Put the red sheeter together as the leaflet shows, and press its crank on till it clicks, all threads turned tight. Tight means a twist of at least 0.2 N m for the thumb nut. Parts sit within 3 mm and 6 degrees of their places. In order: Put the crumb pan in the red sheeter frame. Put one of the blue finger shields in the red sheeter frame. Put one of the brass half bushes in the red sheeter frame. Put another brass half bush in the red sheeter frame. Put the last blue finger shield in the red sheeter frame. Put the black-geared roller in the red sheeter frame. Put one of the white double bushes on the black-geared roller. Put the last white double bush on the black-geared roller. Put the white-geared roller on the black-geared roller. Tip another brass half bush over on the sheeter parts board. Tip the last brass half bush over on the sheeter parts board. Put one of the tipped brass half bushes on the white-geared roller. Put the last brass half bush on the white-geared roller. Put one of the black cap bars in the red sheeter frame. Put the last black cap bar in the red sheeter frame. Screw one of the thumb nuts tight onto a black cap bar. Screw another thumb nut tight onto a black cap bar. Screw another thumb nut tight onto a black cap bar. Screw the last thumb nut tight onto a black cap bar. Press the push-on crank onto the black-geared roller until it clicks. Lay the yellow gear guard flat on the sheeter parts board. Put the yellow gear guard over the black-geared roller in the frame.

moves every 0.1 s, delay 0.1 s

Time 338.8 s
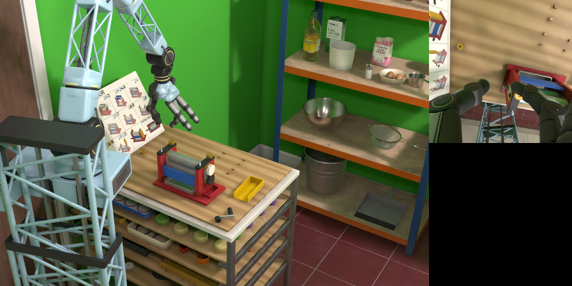C530 R444779768502600501594498466037t500469676i530625657m500529678r470623659e408618705

R468544531500462500500
R469551531500463500500
R469553530500463499500
R469552529501464499500
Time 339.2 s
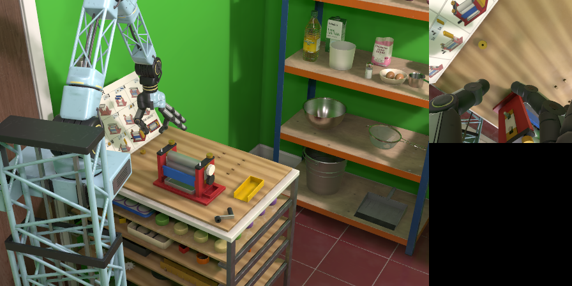C530 R431797781502600501598498520037t500469676i530625657m500529678r470623659e410628719

R470549527501466500500
R476541523500471500500e506533529
R482531518500478500500
R490518510501488500500
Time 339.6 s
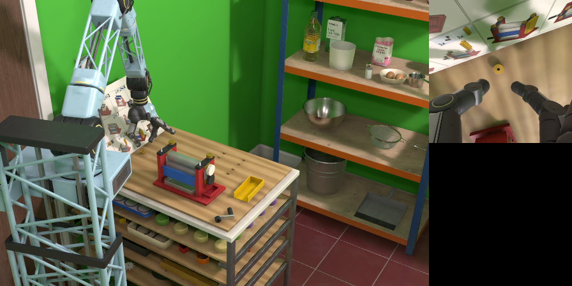C530 R420815791502600501579497561037t500469676i530625657m500529678r470623659e411643734

hold
R500500500
hold
hold
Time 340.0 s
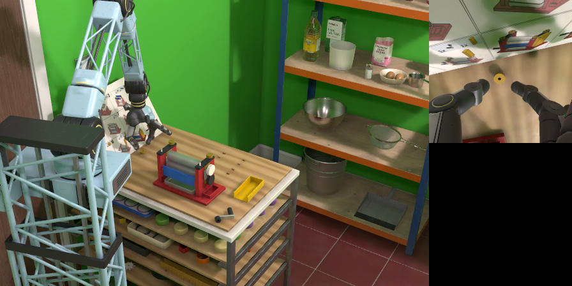C530 R418818792502600502575497566037t500469676i530625657m500529678r470623659e411646737

hold
R500509499
R500519499
R500523499
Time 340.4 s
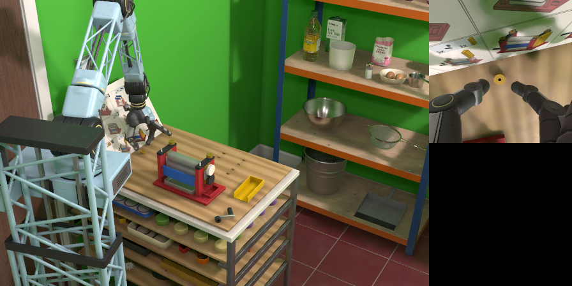C530 R418820792502600502575497566037t500469676i530625657m500529678r470623659e411647738

R500519500
R500510499
hold
hold
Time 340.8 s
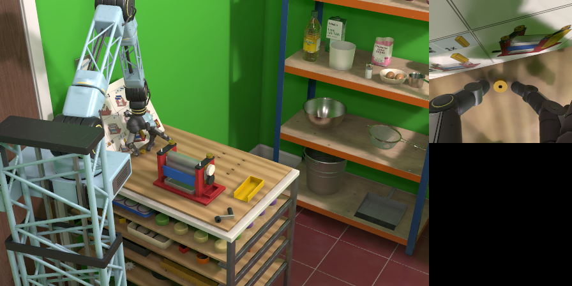C530 R418826792502600502575497566037t500469676i530625657m500529678r470623659e412652741

R500501500t500502500m500498500
Rt500505500m500494500
Rt500509500m500491500
Rt500511500m500494500
Rt500505500m500494500
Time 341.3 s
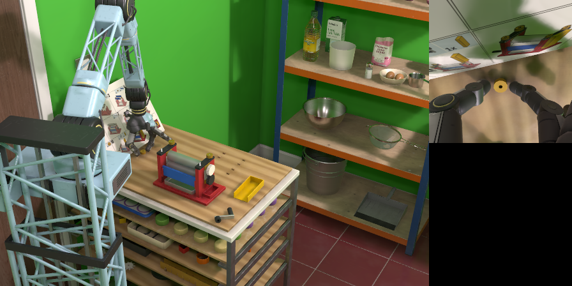C530 R418826792502600502575497566029t500472676i530625657m500524678r470623659e412652741

Rt500505500m500495500
Rt500503499i500499501m500494498
Rt500508497i500495505m500487495r500498501
R501501500t500514495i500493506m500480491r500494505
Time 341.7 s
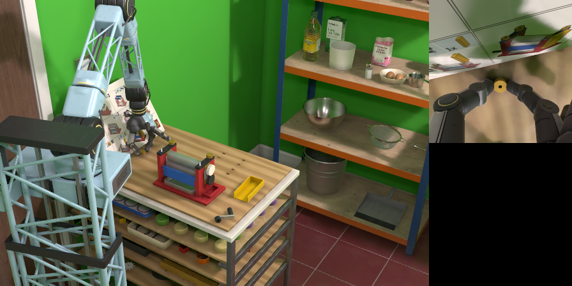C530 R418826792502600502575497566020t500477676i530625657m500520679r470623659e412652741

Rt500515494i500492506m500480491r500492507
Rt500515494i500491507m500479491r500493505
R500497500500499499500i500494504r500495504
R500490499t500514495i500497502r500495503
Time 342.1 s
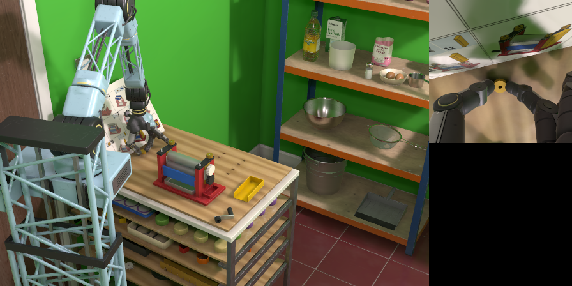C530 R418826792502600502575497566017t500478675i530612667m500519677r470613667e412652741

R502480496500496500500i500499500r500494504
R508471490500492500500
R515464483500484500500i500503498r500495503
R520460474499476500500
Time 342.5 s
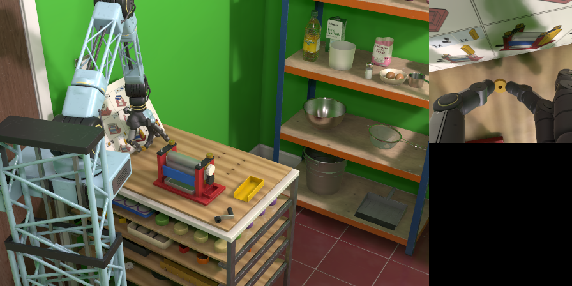C530 R419819791502600502571497570017t500478675i530604673m500519677r470607671e412647737

R524458469499471500500
R526459466498470501500r500498501
R526461467498470501500
R525463468498471501500i500503498r500498501
